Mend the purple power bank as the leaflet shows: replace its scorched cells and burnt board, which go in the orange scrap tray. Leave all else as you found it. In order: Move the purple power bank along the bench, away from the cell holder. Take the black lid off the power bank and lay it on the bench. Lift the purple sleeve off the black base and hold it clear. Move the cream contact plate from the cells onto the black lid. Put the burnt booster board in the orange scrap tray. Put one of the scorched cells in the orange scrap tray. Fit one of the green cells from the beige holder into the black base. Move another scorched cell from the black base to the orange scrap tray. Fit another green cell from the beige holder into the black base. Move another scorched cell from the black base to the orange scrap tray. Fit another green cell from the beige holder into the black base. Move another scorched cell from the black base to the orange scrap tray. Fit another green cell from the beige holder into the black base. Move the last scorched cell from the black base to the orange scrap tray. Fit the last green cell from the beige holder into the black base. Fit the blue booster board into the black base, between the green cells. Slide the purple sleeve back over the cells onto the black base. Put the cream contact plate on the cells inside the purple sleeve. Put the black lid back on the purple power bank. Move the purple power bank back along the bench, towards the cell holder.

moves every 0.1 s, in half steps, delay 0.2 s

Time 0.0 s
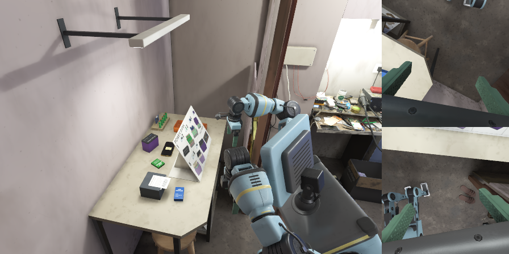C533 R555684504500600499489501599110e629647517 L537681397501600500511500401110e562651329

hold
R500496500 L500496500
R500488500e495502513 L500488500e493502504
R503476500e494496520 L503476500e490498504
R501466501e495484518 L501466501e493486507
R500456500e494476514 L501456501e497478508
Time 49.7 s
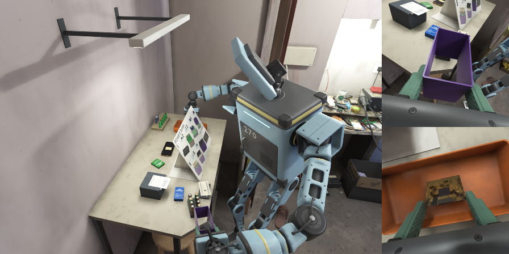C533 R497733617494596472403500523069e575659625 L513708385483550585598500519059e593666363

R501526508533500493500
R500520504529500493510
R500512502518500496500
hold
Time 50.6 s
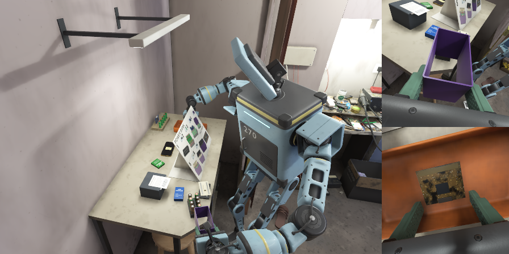C533 R498739619500600500403500523079e569653626 L513708385483550585598500519059e593666363

R494420497e512480503
R481408492502498498460e492482503
R456414482502498498460
R433426472500496500460
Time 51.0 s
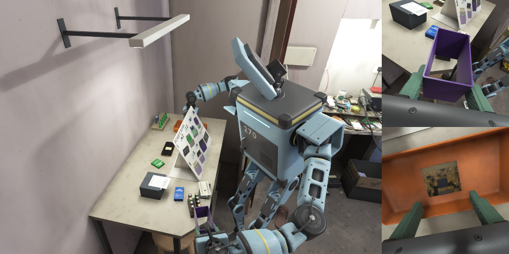C533 R497725618500600500403500523079e571650627 L513708385483550585598500519059e593666363

R423430469500494500461
R425434469500494498500e423490495
R424434465500496500500e419494490
R426434459500496500500
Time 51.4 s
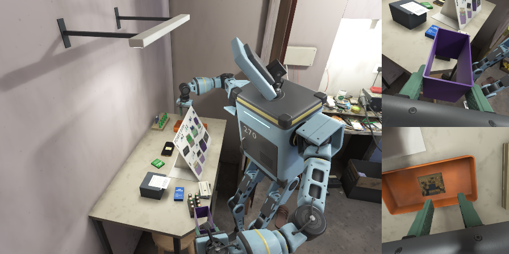C533 R482708613500600500402500519027e556647627 L512708385483550585598500519059e593666363

R433442448500494500500
R435446436500494500500
R446456423500494500500
R453464414500494500500
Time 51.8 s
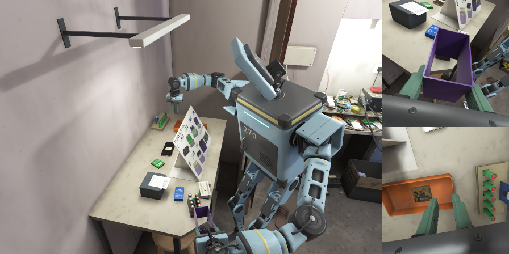C533 R466694602500600500401500515024e538643623 L513708385483550585598500519059e593666363

R465472405500494500500
R474482400500494500500
R484490395498494500500
R489496393498494500500
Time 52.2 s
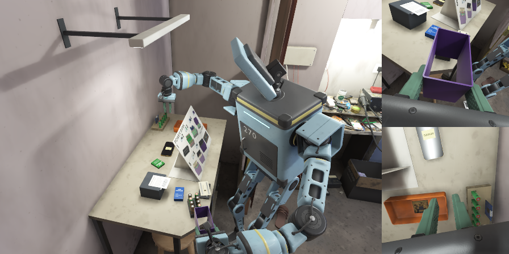C533 R457687583501600500401501511024e524640616 L513708385483550585598500519059e593666363

R492500394500496500500
R493502392500496500500
R493502392498494500500e445480453
R494500394498494500500
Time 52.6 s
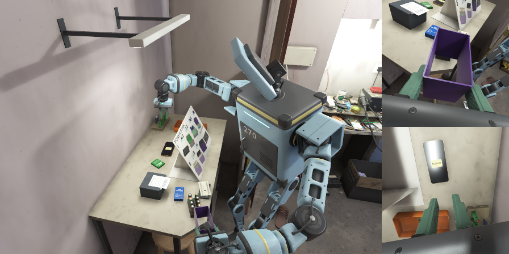C533 R454686559500600500400500507024e511637607 L513708385483550585598500519059e593666363

R493496392500496500500
R494502394500496498500
R493502392498494500500
R494500394498494500500
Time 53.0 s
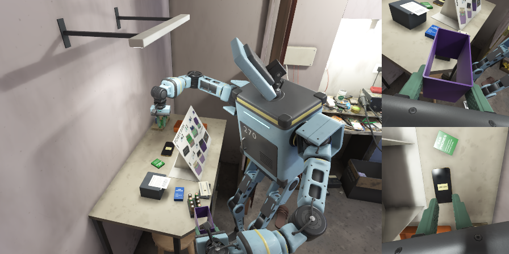C533 R453686535501600500400501503024e499633594 L513708385483550585598500519059e594666363

R496502394500494500500
R500504394
R506506395500496500500e468490417
R510508397498494500500e474492418
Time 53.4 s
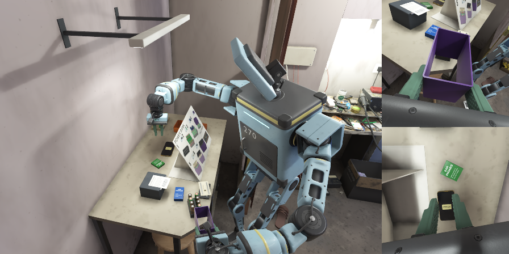C533 R452686512501600500400501499024e489632576 L513708385483550585598500519059e594666363

R516512394498494500500e478498416
R522520397500494500500e482504415
R528520399500494500500e486506417
R535522402498494500500e490508417
